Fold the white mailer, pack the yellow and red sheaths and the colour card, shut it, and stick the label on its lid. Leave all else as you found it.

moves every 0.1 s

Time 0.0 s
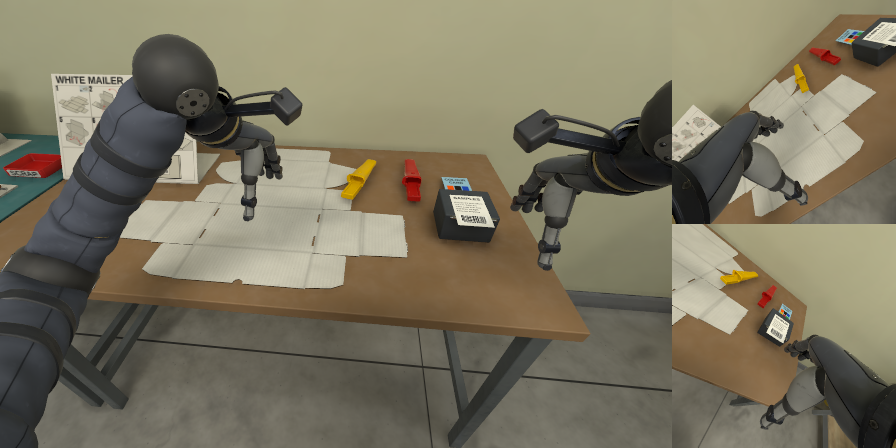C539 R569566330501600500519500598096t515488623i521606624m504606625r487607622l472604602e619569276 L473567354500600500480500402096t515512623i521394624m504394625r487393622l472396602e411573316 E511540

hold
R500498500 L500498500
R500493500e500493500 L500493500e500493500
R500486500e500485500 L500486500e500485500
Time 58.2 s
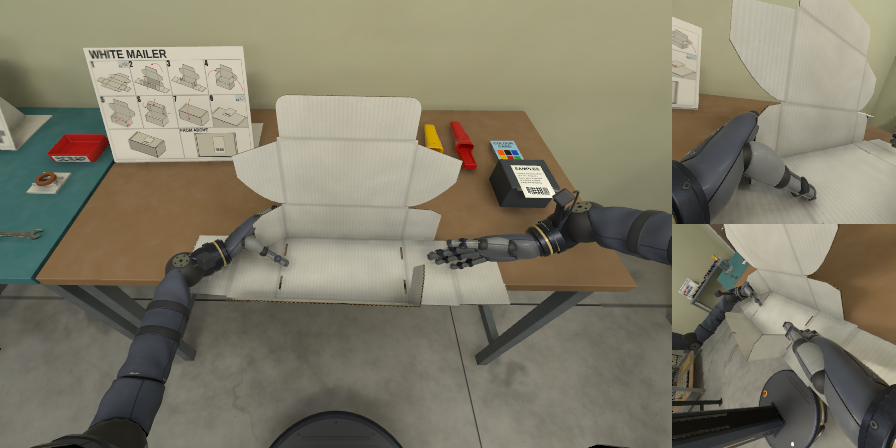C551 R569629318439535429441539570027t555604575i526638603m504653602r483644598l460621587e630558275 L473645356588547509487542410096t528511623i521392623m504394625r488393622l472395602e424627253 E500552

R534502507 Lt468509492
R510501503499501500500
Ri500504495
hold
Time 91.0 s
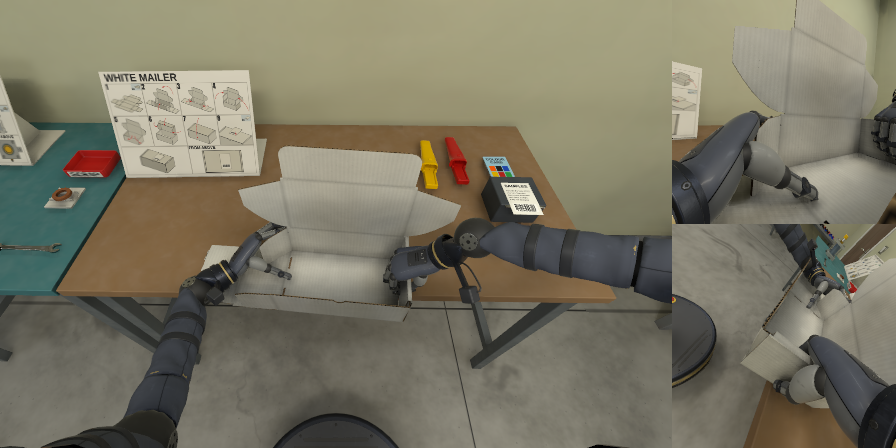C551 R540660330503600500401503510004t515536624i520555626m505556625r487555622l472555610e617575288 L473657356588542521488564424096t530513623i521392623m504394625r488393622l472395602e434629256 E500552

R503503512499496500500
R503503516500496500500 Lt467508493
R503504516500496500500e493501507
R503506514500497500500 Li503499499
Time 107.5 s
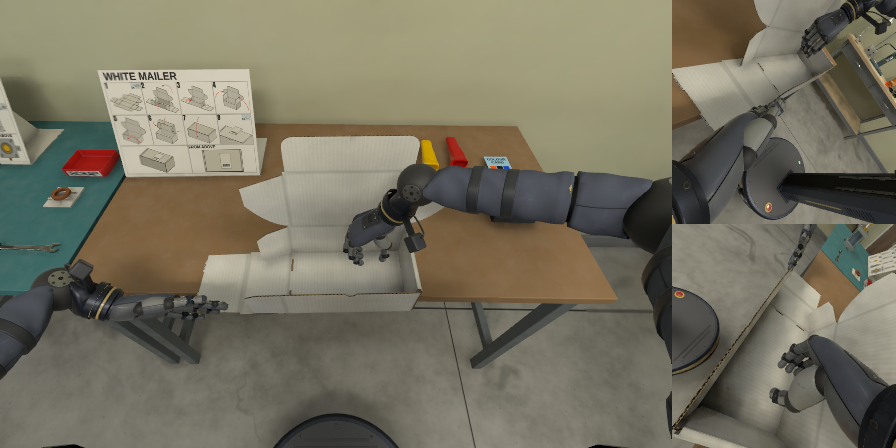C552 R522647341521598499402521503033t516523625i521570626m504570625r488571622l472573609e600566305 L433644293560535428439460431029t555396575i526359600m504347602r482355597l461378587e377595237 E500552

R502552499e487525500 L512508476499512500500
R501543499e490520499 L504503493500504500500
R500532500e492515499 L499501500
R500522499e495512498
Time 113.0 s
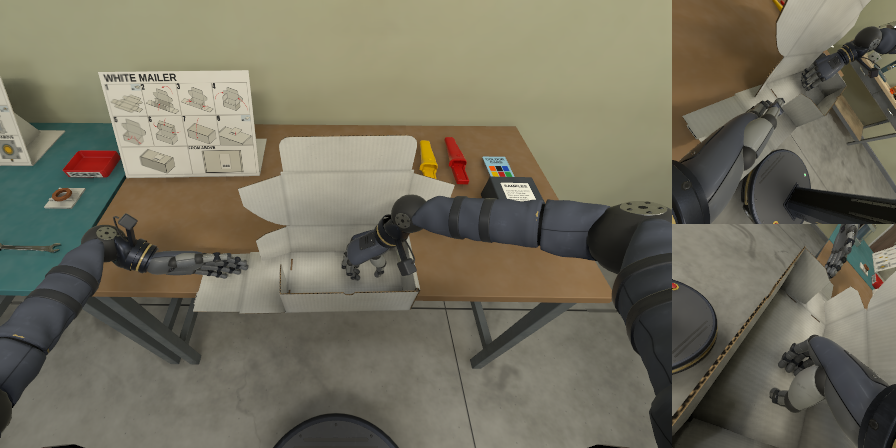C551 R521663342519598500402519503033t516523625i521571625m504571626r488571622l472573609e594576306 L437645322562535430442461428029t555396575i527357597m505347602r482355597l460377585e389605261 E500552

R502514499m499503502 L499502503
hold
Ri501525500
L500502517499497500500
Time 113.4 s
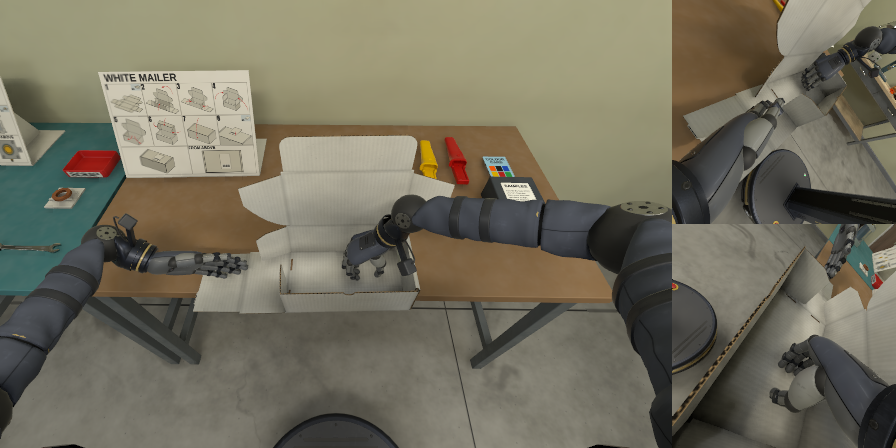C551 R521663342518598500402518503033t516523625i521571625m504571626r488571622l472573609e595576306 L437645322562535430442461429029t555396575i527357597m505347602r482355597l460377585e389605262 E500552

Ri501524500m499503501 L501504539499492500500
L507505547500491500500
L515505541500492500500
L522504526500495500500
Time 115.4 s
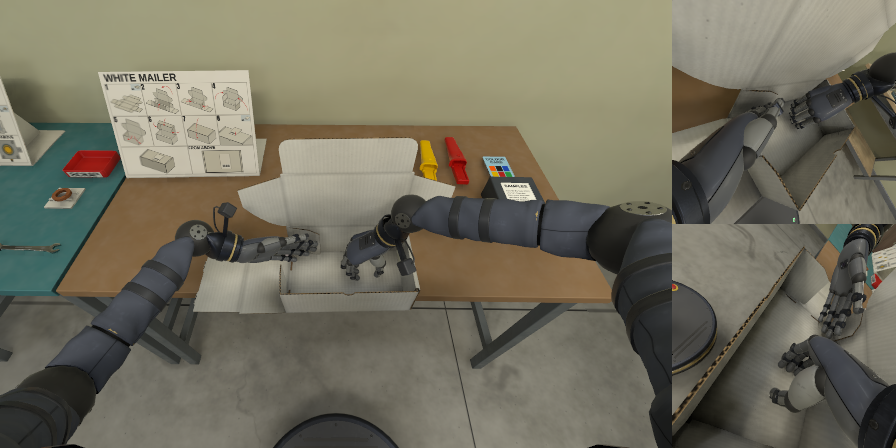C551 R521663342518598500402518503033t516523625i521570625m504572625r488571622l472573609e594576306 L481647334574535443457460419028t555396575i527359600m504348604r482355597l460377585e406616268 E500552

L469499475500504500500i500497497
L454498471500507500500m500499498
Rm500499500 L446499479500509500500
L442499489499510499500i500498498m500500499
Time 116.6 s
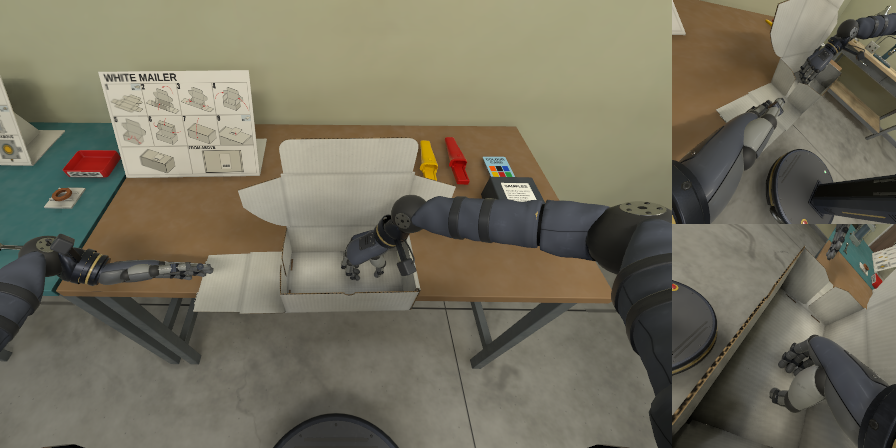C551 R521663342518598500402518503033t516523625i521570625m504570625r488571622l472573609e595576306 L419643313559556441440481422031t555396575i527355595m505347602r482355597l460377585e379598247 E500552

L491518488538496503500
L492519488538496503500
L492520487539496503500
L491521486539496504500
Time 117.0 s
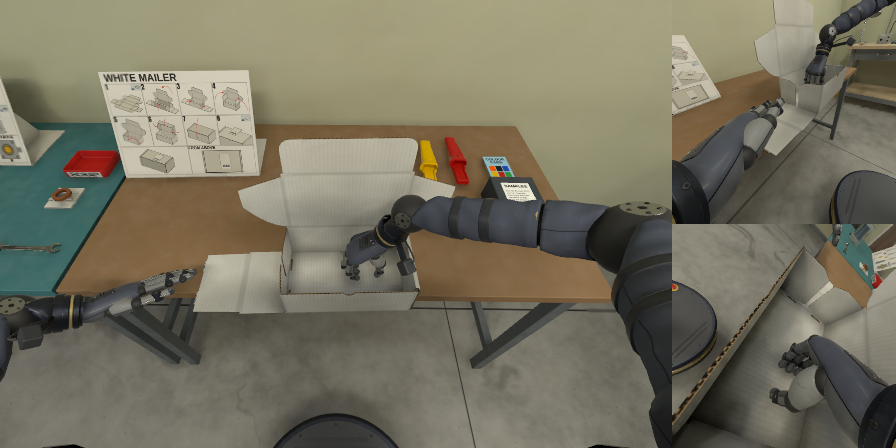C551 R521663342518598500402518503033t516523625i521570625m504570625r488571622l472573609e595576306 L415652309558581488446527421031t555396575i527355595m505347602r482355597l460377585e383602223 E500552

Ri500522502 L491522487538496503500e541527461
Ri500521502 L492523487538496503500e545528473
L492524488538496503500e547528485
L495518492528497503500
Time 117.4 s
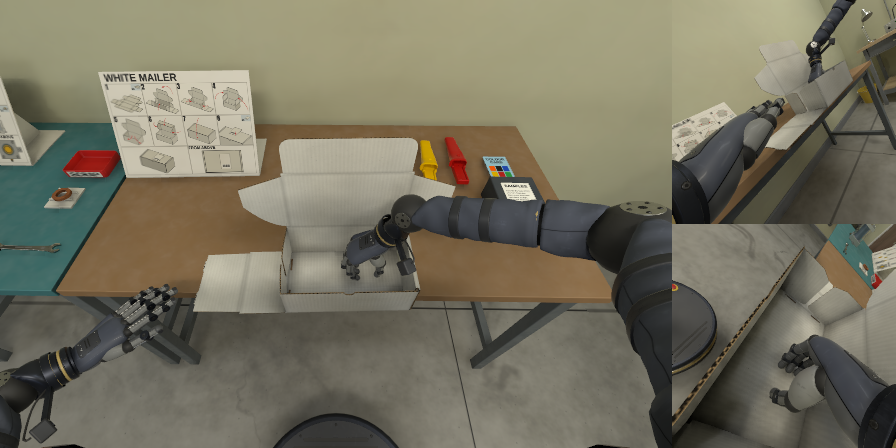C551 R521663342518598500402518503032t516523625i521570626m504570625r488571622l472573609e595576306 L410661304553575540448566445031t555396575i527355595m505347602r482355597l460377585e403614210 E500552

L499509499512499501500
Ri500522501 L500503503502500500500
hold
hold
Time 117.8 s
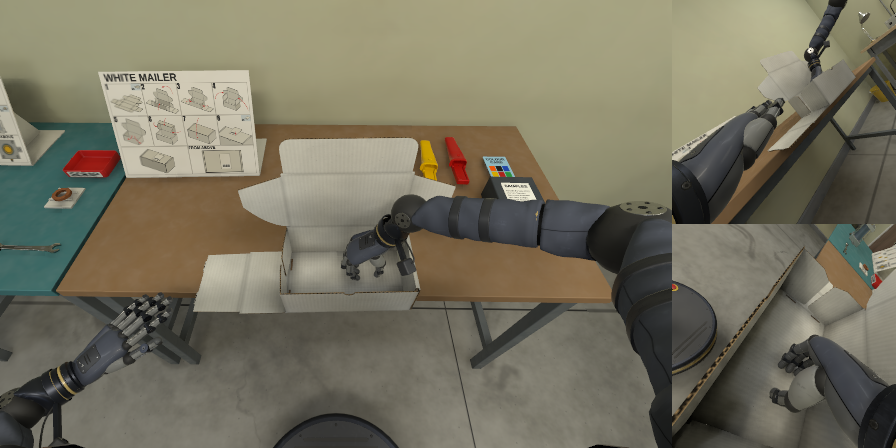C551 R521663342518598500402518503032t516523625i521570626m504570625r488571622l472573609e595576306 L410662303552570549449571452031t555396575i527355595m505347602r482355597l460377585e407616210 E500552

hold
hold
Ri500523500
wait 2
L500500501
hold
L500501502t501500500i500501501
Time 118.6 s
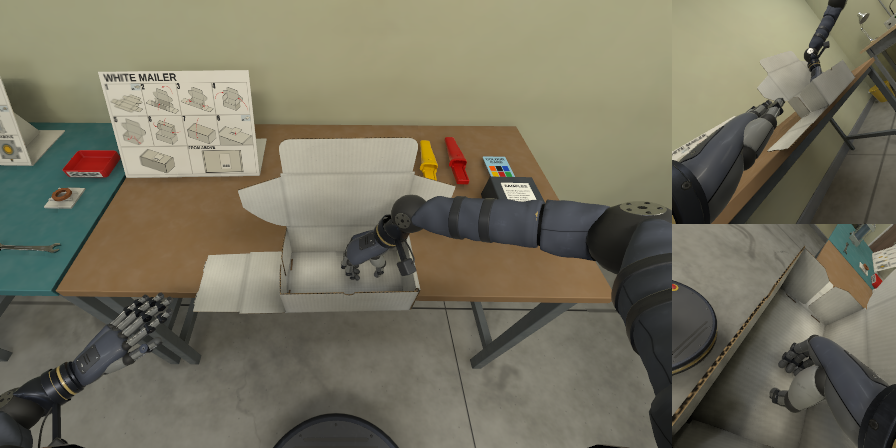C551 R521663342518598500402518503033t516523625i521571625m504570625r488571622l472573609e595576306 L410662303552571548448571452031t555396575i527355595m505347602r482355597l460377585e406616210 E500552

Lt513509505i499506507m500503503r500501501
Ri500522502 Lt523535522i497515516m499514513r501507507l501502502
Lt512565540i495530524m499525517r503519516l504505506
Lt476588545i495532521m499534517r504526519l508511512
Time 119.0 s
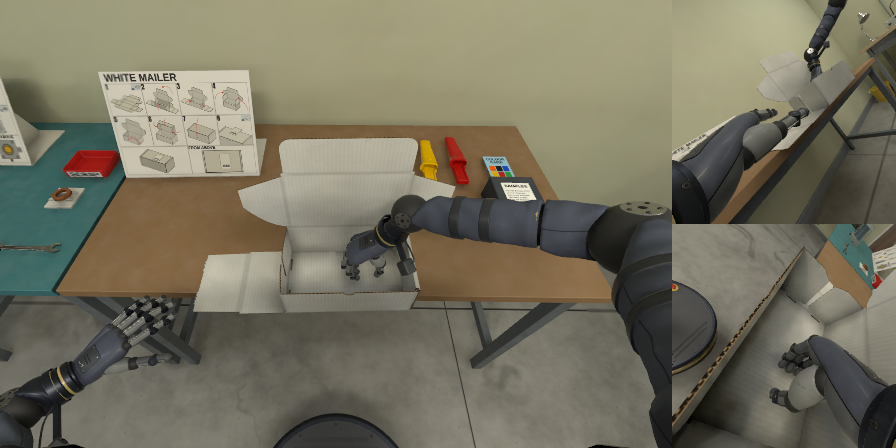C551 R521663342518598500402518503033t516523625i521570625m504570625r488571622l472573609e595576306 L410662303552571548448571452053t576439603i523376615m504365616r484367608l462380588e406616210 E500552

Lt446584531i497522513m500533512r504528516l510514513
Lt450556512i499512506l508514512
L500501502t467529499m500511503r502512505l504508506
Lt486512497l502504503
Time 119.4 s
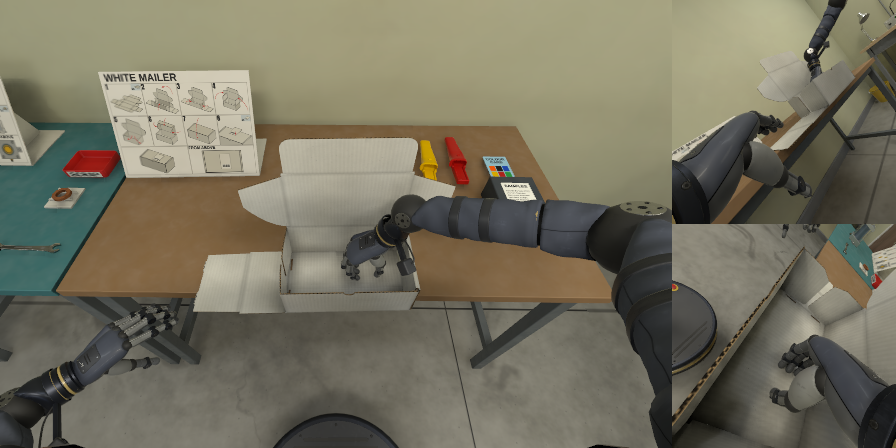C551 R521663342518598500402518503033t516523625i521570625m504570625r488571622l472573609e595576306 L410662303552571548448571452096t521509624i521394624m504393625r487391621l471396602e406616210 E500552

Ri501523501 Lt492505498r500503501
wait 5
Ri500523501
hold
hold
hold
hold
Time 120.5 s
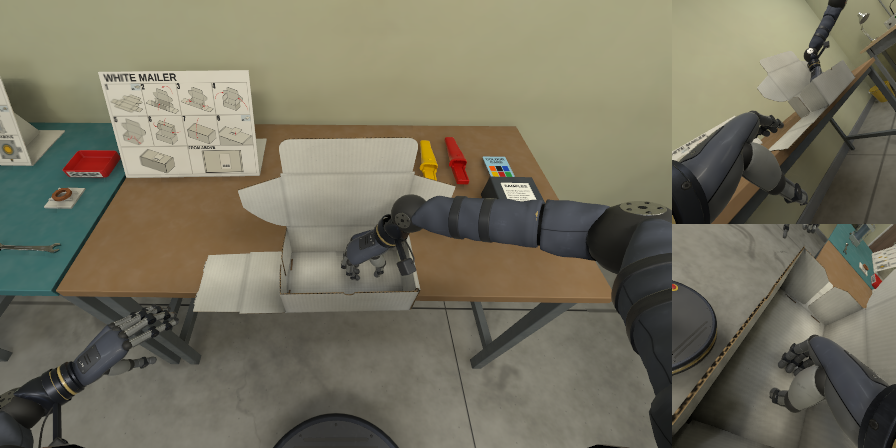C551 R521663342518598500402518503033t516523625i521570625m504570625r488571622l472573609e595576306 L410662303552571548448571452096t515512623i521394624m504393625r487393621l472395602e406616210 E500552

L501504502501500500500
L505521502503499497500
L509537501506497493500
L510540503505497494500
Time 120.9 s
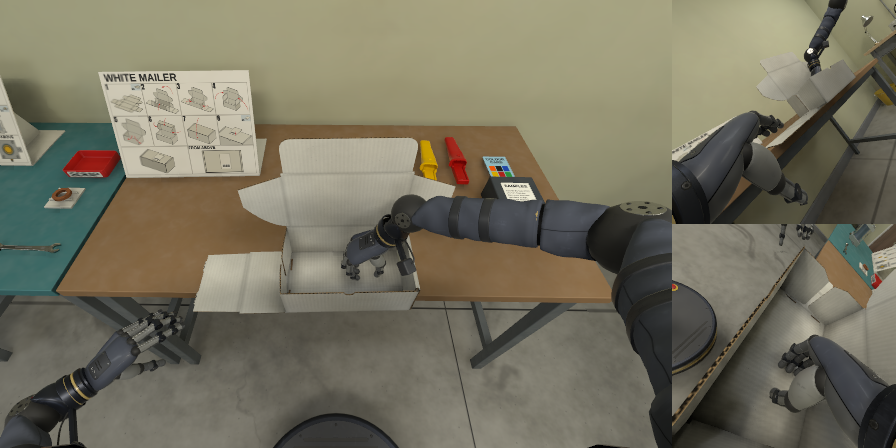C551 R521663342518598500402518503033t516523625i521570625m504570625r488571622l472573609e595576306 L412670303554565553453576455096t515512623i521394624m504393625r487393621l472395602e411620214 E500552

L507535505503498497500
Ri500524500 L503530506
L502526507499500501500
L506515514498501501500
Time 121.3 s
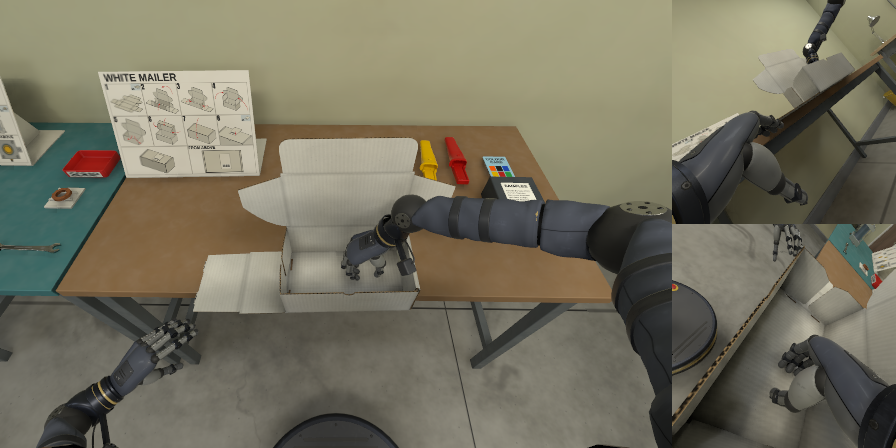C551 R521663342518598500402518503033t516523625i521571625m504570625r488571622l472573609e595576306 L415684305555562556456579456096t515512623i521394624m504393625r487393621l472395602e413624225 E500552

L512505521499502501500
Ri500523501 L515500524499502501500
L514498523499502500500
Ri500523502 L510491518500503499500e498499505
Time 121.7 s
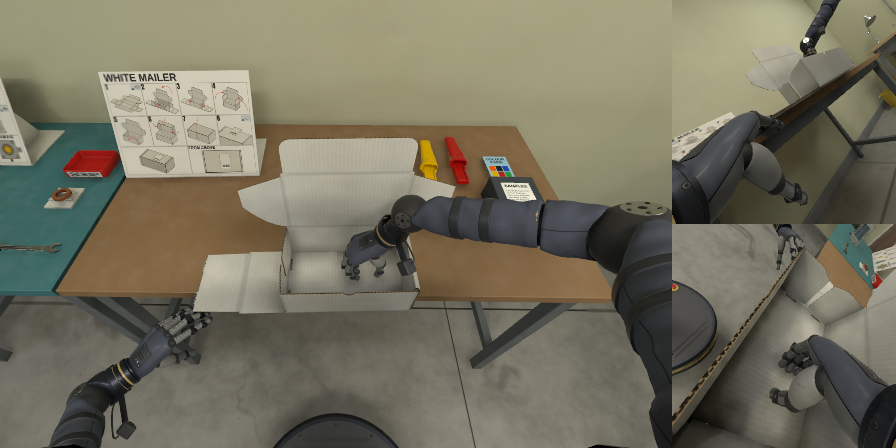C551 R521663342518598500402518503033t516523625i521571625m504570625r488571622l472573609e594576306 L420684314557563554455578457096t515512623i521394624m504393625r487393621l472395602e415625231 E500552

Ri500522502 L504483513500504499500
L497479510500507500500
Ri500522501 L492478510500511501500
L489478513499516501500
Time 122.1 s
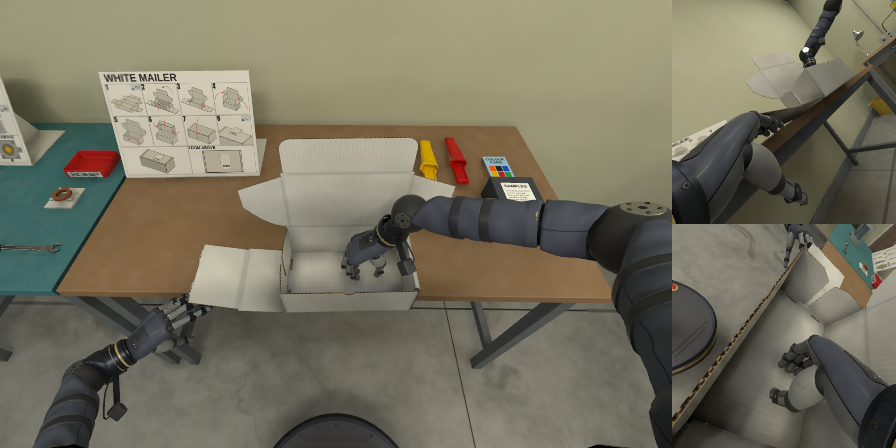C551 R521663342518598500402518503033t516523625i521571625m504570625r488571622l472573609e594576306 L420675318562562547450578463096t515512623i521394624m504394625r487393621l472395602e410624234 E500552

L488479515498519501500
L493478514498517501500
L500476512499512501500
L504475510500509500500
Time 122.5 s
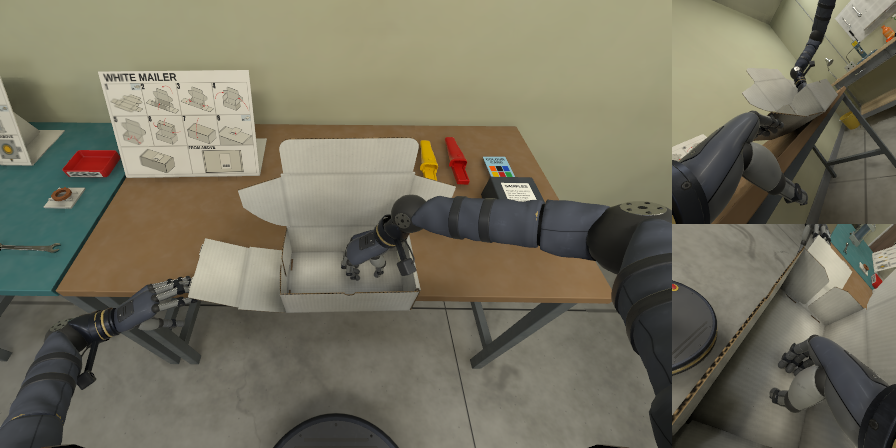C551 R521663342518598500402518503032t516523625i521570625m504570625r488571622l472573609e595576306 L418665322570564530441577475096t515512623i521394624m504394626r487393621l472395602e402619245 E500552

L506475509500508500500
L512475509500505499500
L519475507500503498500m500499499
L523476505500502497500e502502490
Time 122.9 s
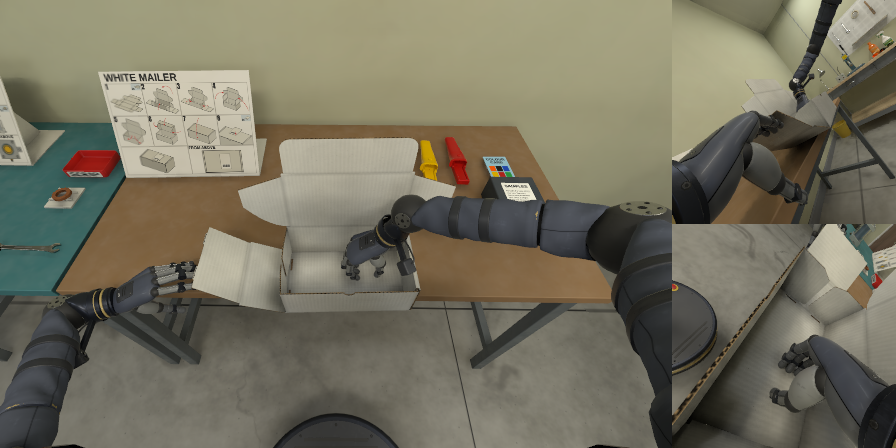C551 R521663342518598500402518503032t516523625i521570625m504570625r488571622l472573609e595576306 L424653325573563524440577480096t515512623i521394624m504394625r487393621l472395602e401619244 E500552

L522477505501502498500
L514486504
L504496503500500499500
L500501502
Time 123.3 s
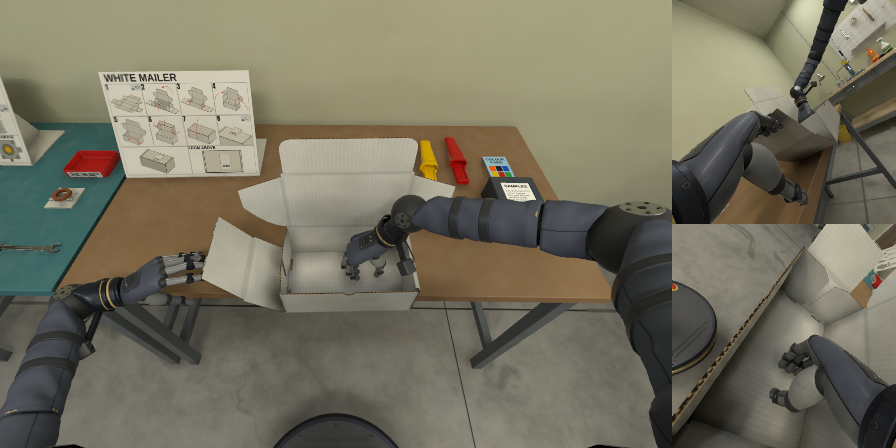C551 R521663342518598500402518503033t516523625i521570625m504570625r488571622l472573609e594576306 L430646325575562523441578482096t515512623i521395624m504393625r487393621l472395602e401619242 E500552

hold
Li500498499
Lm500500501
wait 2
Li500499500
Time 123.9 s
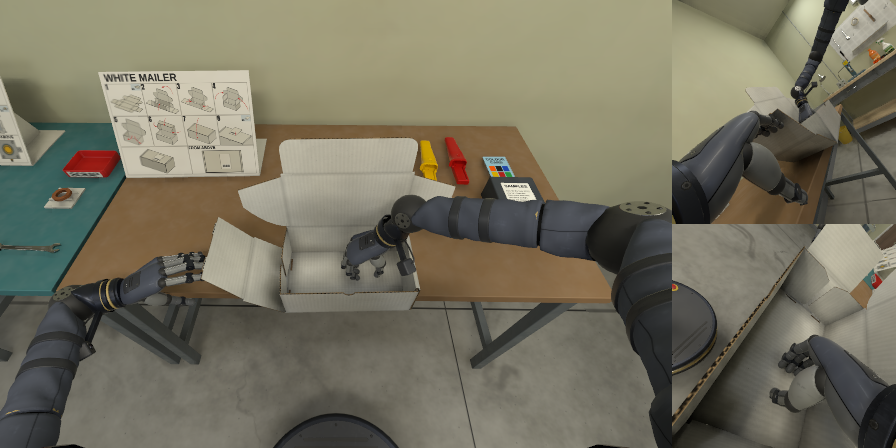C551 R521663342518598500402518503033t516523625i521570625m504570625r488571622l472573609e595576306 L430647325575561524441579482096t515512623i521395624m504393625r487393621l472395602e402619242 E500552

L506497504500502500500t500486502i500512502m500509500r500509500l500506503
L517488508500504500500t500482502i500516502m500513500r500512500l500509505
Ri501522501 L526482510499505500500t500484501i500514501r500512500
L529481510499506500500t500494500i500509500m500511500r500512500l500506503
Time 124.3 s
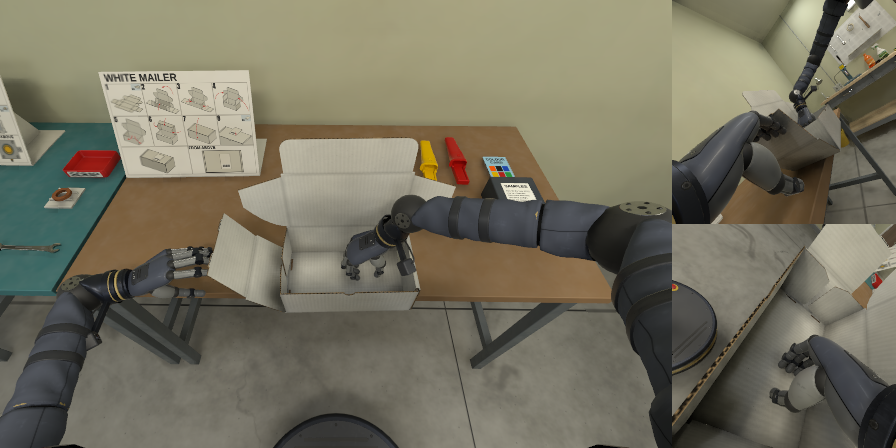C551 R521663342518598500402518503033t516523625i521570625m504570625r488571622l472573609e595576306 L436642327576561520440579485074t515496625i521410626m504405626r487404621l472403606e403619244 E500552

L530483510500506500500t500496500i500502500m500505500r500505500l501508503
L530485510500505500500t500498500i500502500m500505500r500505500l500504501
L531487510500506500500t500496500i500499500m500499500r500503500l500505501
L532488511500507501500t500488500i500503500m500502500
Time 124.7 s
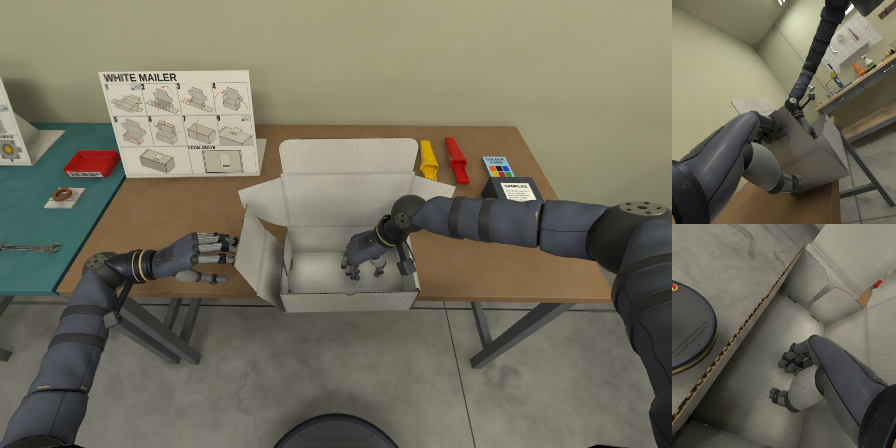C551 R521663342518598500402518503033t516523625i521570625m504570625r488571622l472573609e595576306 L450634330578562513439579491065t515493625i521414626m504411626r487412622l472410608e406621249 E500552

Ri500521502 L532489512499507502500t501479498i500508499m500504499l500501501
L532490512499507502500t501477497i500511499m500507499
L526501510499506503500t500509500i500497500m500501500
L514517507500504505500i500493500
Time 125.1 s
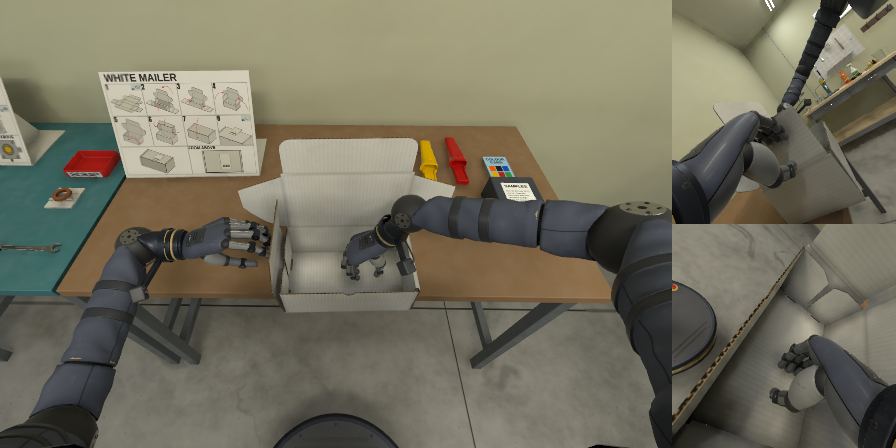C551 R521663342518598500402518503032t516523625i521570626m504570625r488571622l472573609e594576306 L463631334576565504435576497039t516474623i521422625m504417625r487413622l472411609e410621258 E500552

L510522504500503509500m500496501
Ri500522501 L517513501499502515500i500496500m500499500e494497503
L527505499499501521500i500498500
L533502498499500525500i500498500
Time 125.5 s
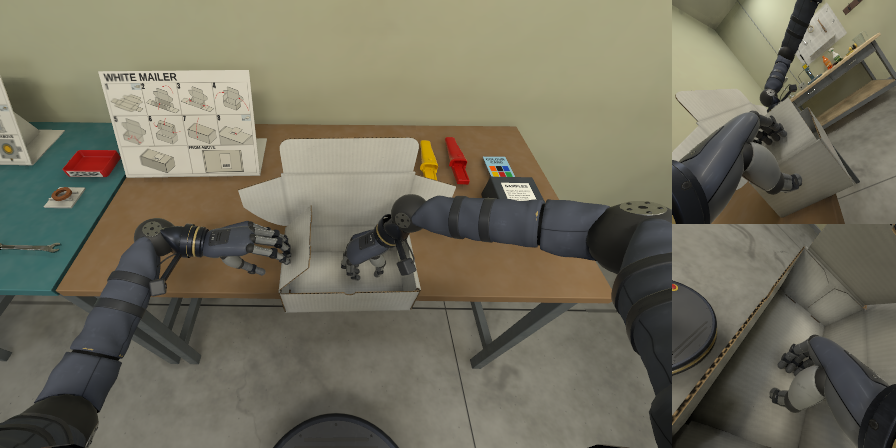C551 R521663342518598500402518503032t516523625i521569626m504570625r488571622l472573609e595576306 L469637334564577501423564499063t515492625i521415625m504414625r487413622l472411609e409619260 E500552

L533507500499500526500
Ri500523500 L527516504499500525500
L517517506500500518500i500501500m500498501
L506509505500499508500
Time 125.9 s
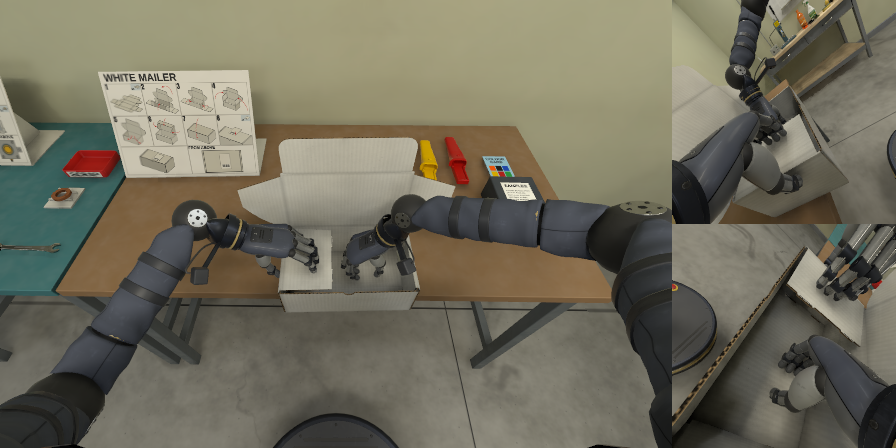C551 R521663342518598500402518503033t516523625i521570625m504570625r488571622l472573609e594576306 L480641333531595500405531499065t515493624i521413625m504414625r487413622l472411609e409617268 E500552

hold
L500502502500500500500r500503500l500502500
Lt500493500i500503500m500502500r500506500l500506500
L502506502499501506500t500489500i500505500m500503499
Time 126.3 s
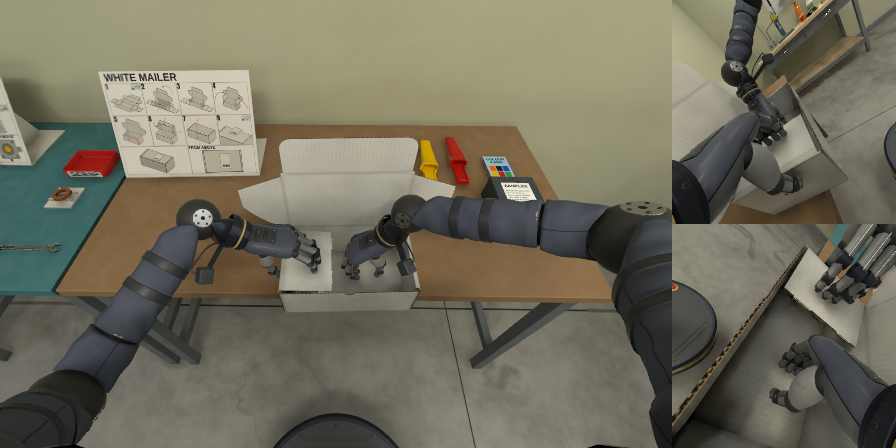C551 R521663342518598500402518503033t516523625i521570625m504570625r488571622l472573609e595576306 L481643334527596501404527498066t516494624i521414625m504413626r487416622l472414610e409617268 E500552

Ri500522502 L504515503499501518500t500488500i500505500m500504499
L504521503499501522500t500491500r500502500l500502500
L504524502499500515500t500494500i500501500l500501500
L503520502500500508500t500497500i500499500m500500501
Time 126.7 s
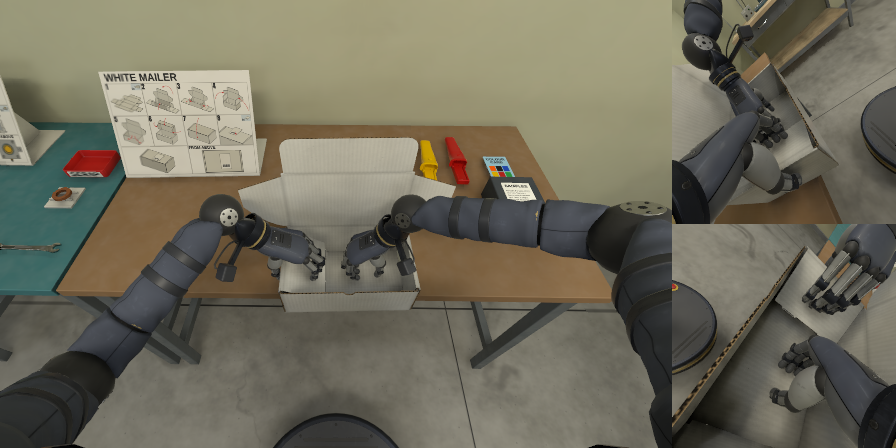C551 R521663342519598500402519503033t516523625i521570625m504570625r488571622l472573609e595576306 L481648334504600500400504499058t516491624i521419625m504416625r487419622l472418609e412616274 E500552

L502512502t500498500i500498500
L501505502t500498500i500498500m500499500
Lt500498500m500499500
Lt500498500i500499500
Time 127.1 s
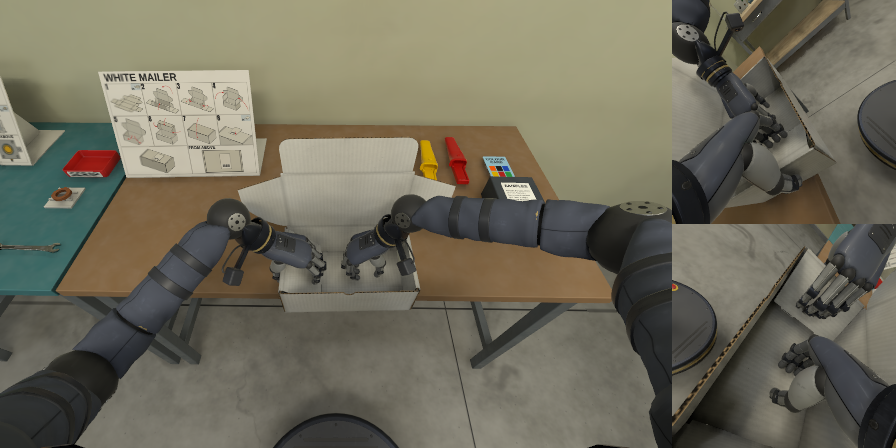C551 R521663342518598500402518503033t516523625i521570625m504570625r488571622l472573609e595576306 L481652334500600501400500499062t515493624i521416625m504416625r487420622l472418609e412616274 E500552

Ri501522501 L500504502t500495500i500501500
L499508502499500501500t501483499i500507500m500503500
L498513502499500503500t502471496i500514499m500507499
L498515502500500504500t503465493i500516498m500509498
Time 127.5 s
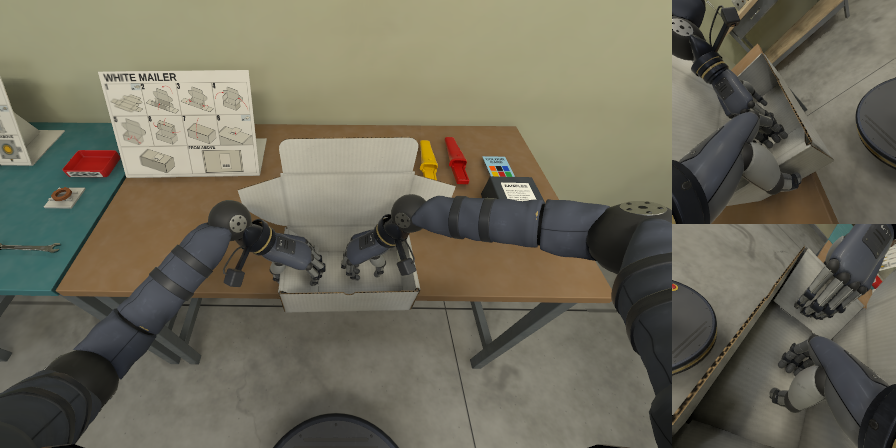C551 R521663342518598500402518503033t516523625i521570625m504570625r488571622l472573609e595576306 L480654334497600500400497499054t515488624i521421625m504418625r487420622l472418609e412616274 E500552

L499515501500500503500
L501515501499500502500t503466491i499516497m500510499r500508500l500508500
L503514501499500502500t503468491i499514497m500510499r500509500l500509500
L504513501499500503500t502470492r500508500l500508500
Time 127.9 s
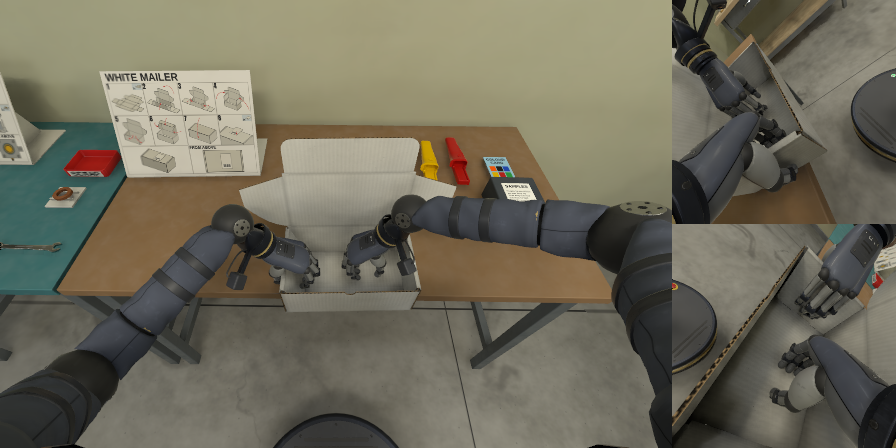C551 R521663343519598500402519503032t516523625i521570625m504570625r488571622l472573609e595576306 L478658334492600501400492498029t516476622i520435623m504430623r487426622l472424609e413616274 E500552

L504513501499501502500t502473492
L504512501499501501500m500501500
L504512501
L503512501499500499500
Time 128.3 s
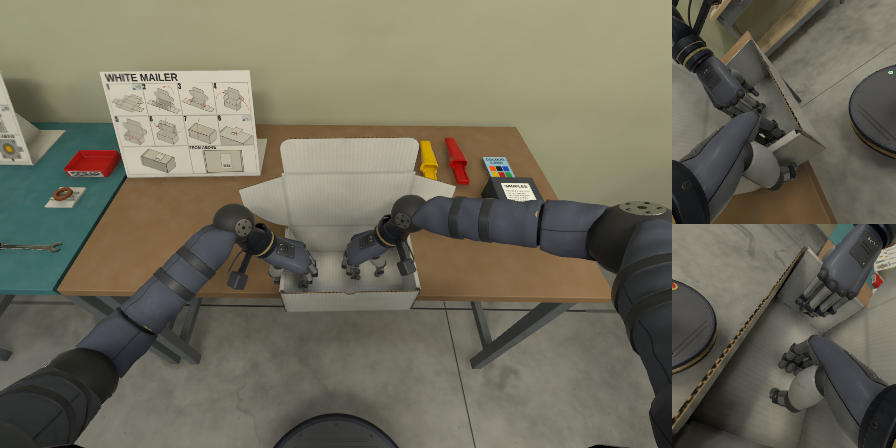C551 R521663343519598500402519503032t516523625i521570625m504570625r488571622l472573609e595576307 L477658335490599501401490499026t516475623i520435623m504433623r487429622l472427609e413616275 E500552

L502512501499500498500
L501511501499500496500
L501509501499500494500
L500508501499500493500
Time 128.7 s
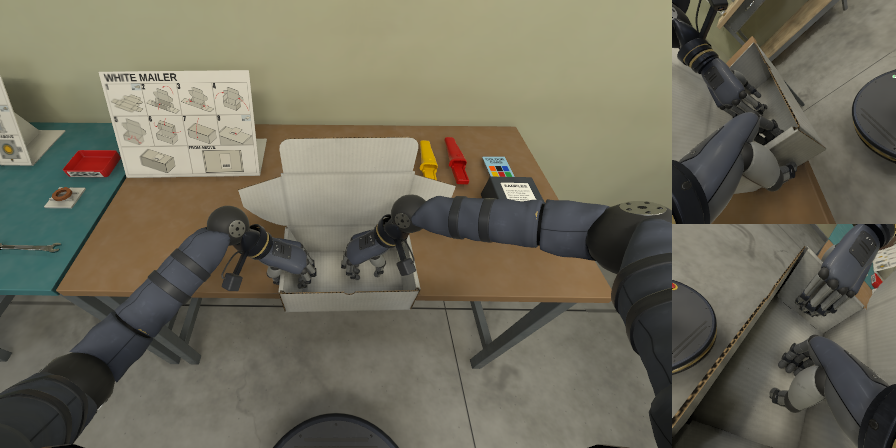C551 R521663343519598500402519503032t516523625i521570625m504570625r488571622l472573609e595576306 L477658334496600501400496498026t516474622i520434623m504432623r487429622l472427609e411616273 E500552

L499507501499500493500
L499506501500500493500
L498505501500500493500t502478493
L498505501499500494500i500511497m500504499
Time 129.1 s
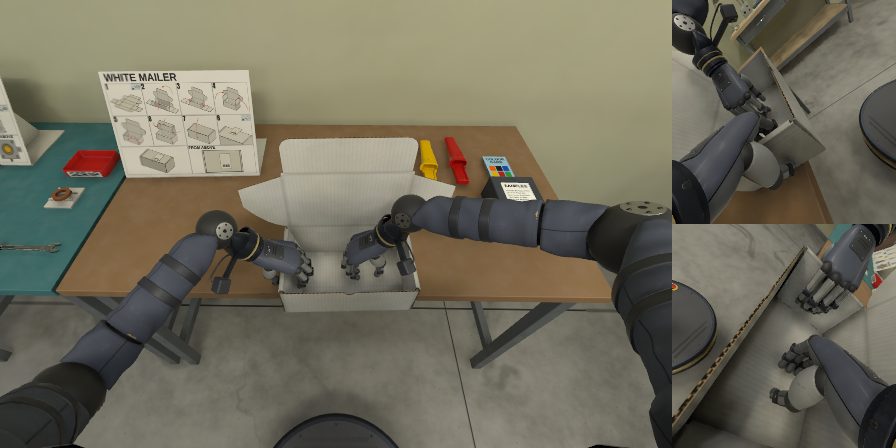C551 R521663342518598500402518503032t516523625i521570625m504570625r488571622l472573609e595576306 L476658334506600501400506498024t516470622i520432624m504431624r487429622l472427609e409616270 E500552

L498505501499501495500t502476492i500517496m500509498r500505500l500505500
L498504501m500510498r500506500l500506500
L498505501i500519495
L498505501m501510497r501505499
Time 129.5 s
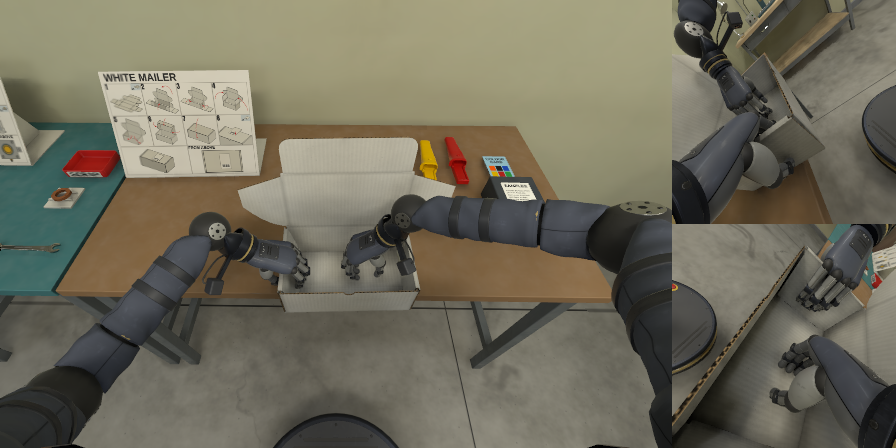C551 R521663342518598500402518503033t516523625i521570625m504570625r488571622l472573609e594576306 L475658334510599501401510499019t516468621i520434625m504433624r487433622l472433609e408616269 E500552

L498505501499500501500r501505499
L499505501499500502500t503477492i500518494m501509497l500503500
L500505501499500503500
Lt503477491i500517494m500509497r500503499l500504500
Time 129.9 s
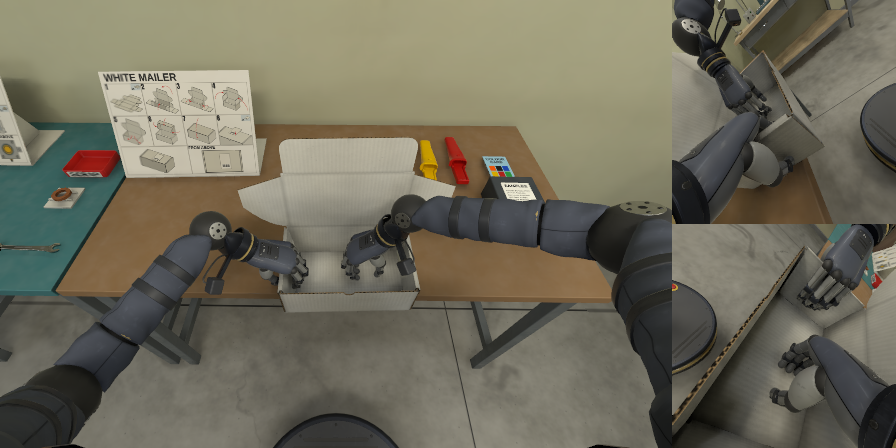C551 R521663342518598500402518503033t516523625i521570625m504570625r488571622l472573609e595576306 L474658334507600501400507499012t516465621i521438624m505437623r488437621l472435609e408616269 E500552

Ri500521502
Lt502479492i499513495m500506498r500503499
Lt502478492i499513496m500505499l501502500
Ri500522501 Lm500505499
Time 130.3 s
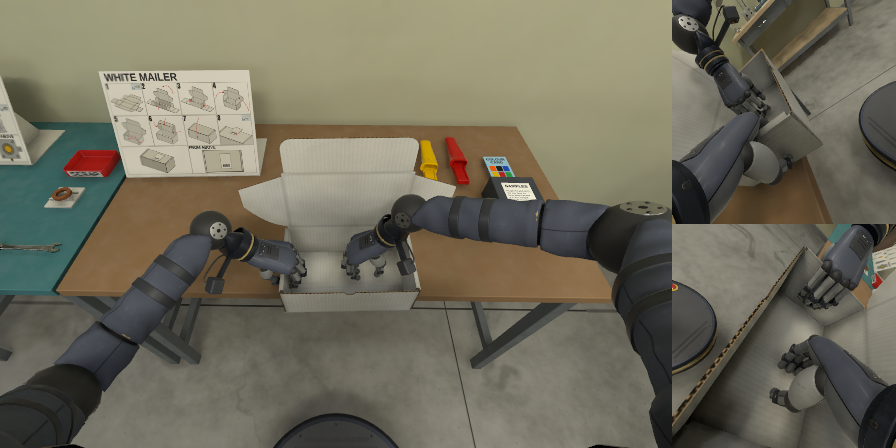C551 R521662342519598500402518503032t516523625i521569626m504570625r488571622l472573609e595576306 L474658334507600501400507499005t516462621i520442623m504441622r488440620l472438609e408616269 E500552

L503505501499500501500
Ri500523501 L505505502499500504500t503478491i500514495r500501500l500503500
L506506502500500506500i500514494l500502500
Ri500523501 L506507502500500506500
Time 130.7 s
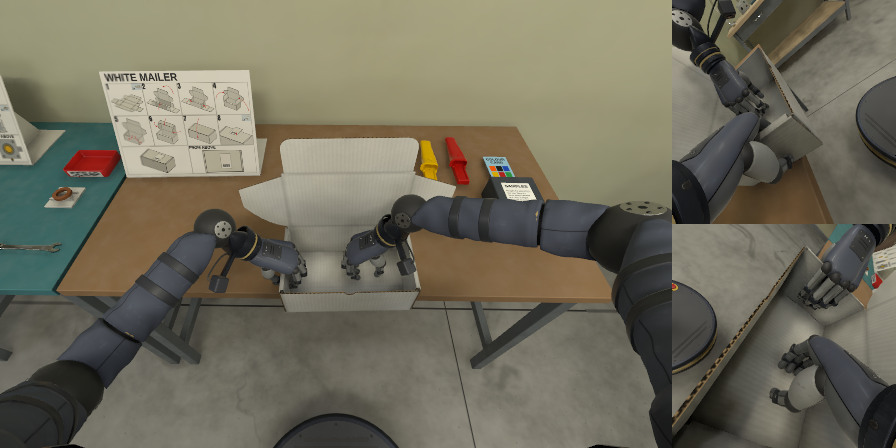C551 R521663342519598500402519503032t516523625i521569626m504570625r488571622l472573609e595576306 L474658334501600501400501498004t516462622i521444624m504443623r488441620l473441609e409616271 E500552

L506508502499500506500t503476490m500504499
L506508502499500506500i499512495r500501500
Ri501524500 L506509502499501506500t503475488i499510496
L507510502499501506500
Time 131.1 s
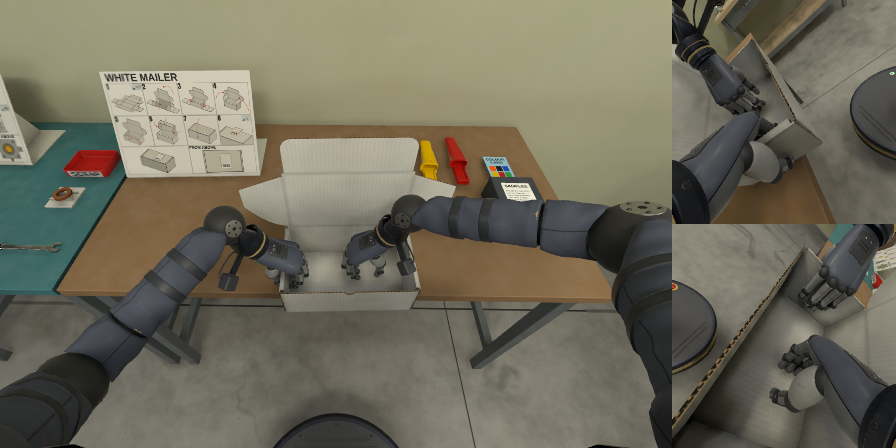C551 R521663343519598500402519503032t516523625i521569625m504570625r488571622l472573609e595576306 L474659334492600501400492499004t516463622i521445623m504444623r488442620l473441609e410615274 E500552

L506510503499500503500
L504509502499500497500r500501500
L502508502499500494500t502473488
L501507502499500494500
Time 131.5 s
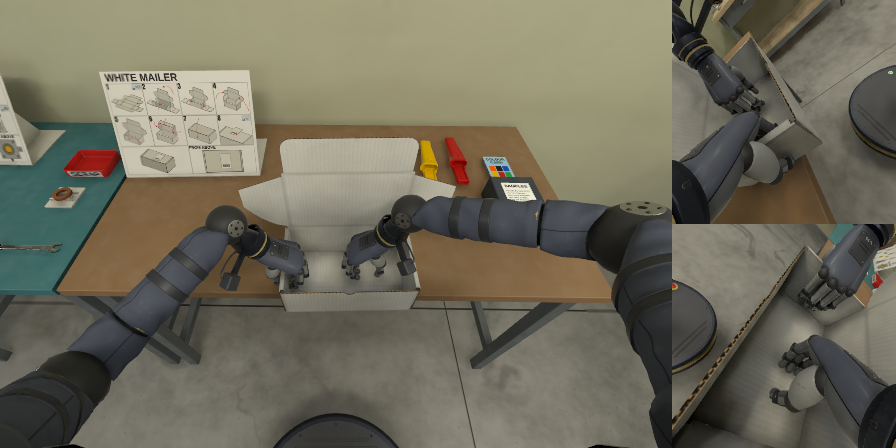C551 R521663343519598500402519503033t516523625i521570624m504570625r488571622l472573609e595576306 L475659335493600501400493498004t517464622i521445623m504444623r488442620l473441609e410615273 E500552

Ri501523502 L501507502499500494500
L501507502500500494500i499510496r500501500
L501507502500500494500
L500506502499500494500
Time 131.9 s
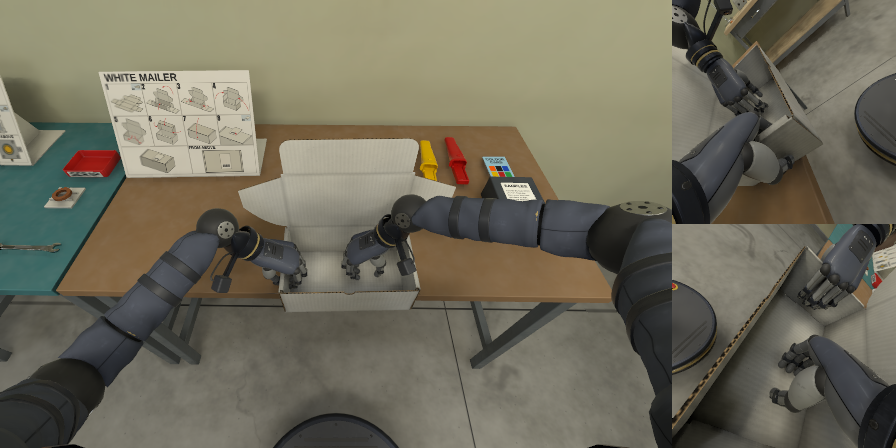C551 R521663343519598500402519503033t516523625i521570625m504570625r488571622l472573609e595576306 L474659334501600501400501498004t516463622i521444623m504443623r488443620l473441609e409616271 E500552

Ri501523501 L500506503499500494500
L500505503500500494500
L500505502500500493500t503476490i499512495m500505498
L500504503499500493500
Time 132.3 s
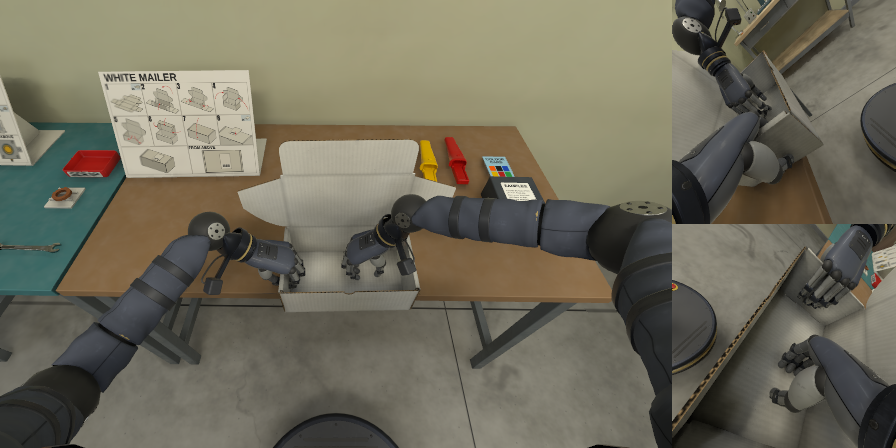C551 R521663342519598500402518503033t516523625i521570625m504570625r488571622l472573609e595576306 L473659334510599501401510499004t516462622i520443624m504442624r488442621l473441610e408616269 E500552

Li500513494r500503499l500502499
L501504503500500498500
hold
hold
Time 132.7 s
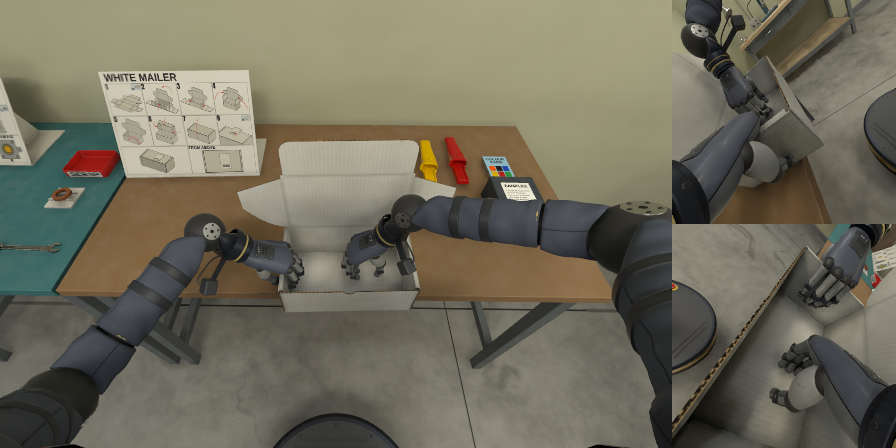C551 R521663342518598500402518503033t516523625i521570625m504570625r488571622l472573609e595576306 L473658334513599501401513499004t517462622i522443624m504442624r488442621l472441609e407616268 E500552

R504499497499498497500 L502506502500499504500
R505482496499497497500 L503508502499499508500
R502462499500497499500i501512499 L503509502499500510500
R501446501i500486500e514469501 L502511501500500511500t502476489i498512495m501504498
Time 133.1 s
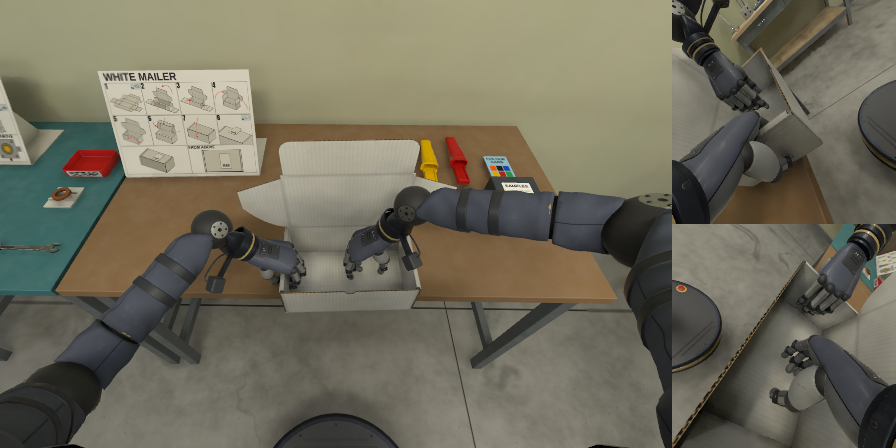C552 R522654340520598500402520499044t516523625i522593626m504570625r488571622l472573609e598571305 L474659334504600500400504499004t517461622i522443624m504443624r488442621l473442609e408615270 E500552

R503442500i499480499e513466501 L502513501500499511500
R508446500499500501500i499481499e518470495 L501514501499499510500
R528467496499500507500 L500517501
R548493492499500512500 L498520501499500500500
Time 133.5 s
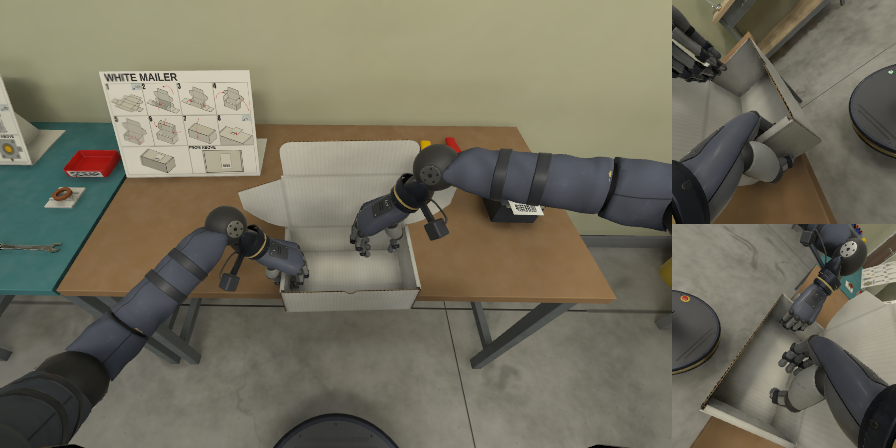C551 R528632339516599501401516499033t515523625i521572625m504570625r488571622l472573609e609560302 L474660334492600501400492499004t517462622i520443623m505443623r488443620l473442609e410615273 E500552

R551515490499500513500 L497521501499500498500
R541527492499500511500i500499500 L497520500499499498500
R521539497499500506500
R505547502e495519499
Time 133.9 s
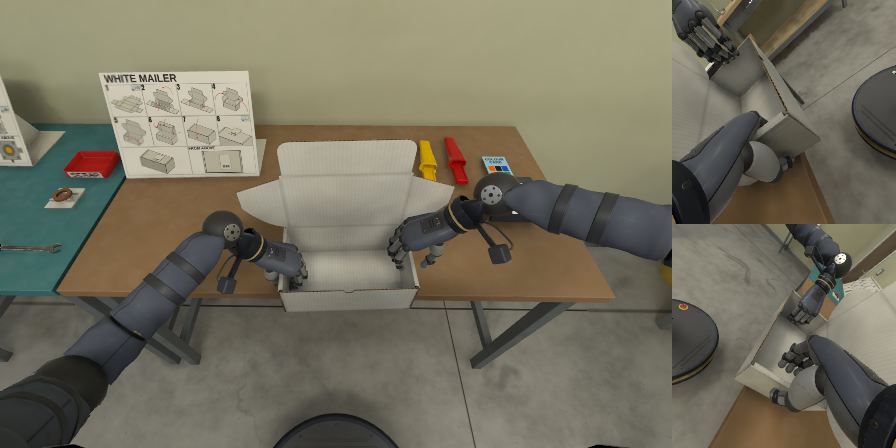C551 R543642335500600501400500499033t515523625i521570625m504570625r488571622l472573609e620568288 L473662335495600502400495499004t517462622i520444623m505443623r488443620l472442609e409615273 E500552

R499550504e489520505 L497519500498500500500
R500547503e489520504
R501529502e493514501
R500510502
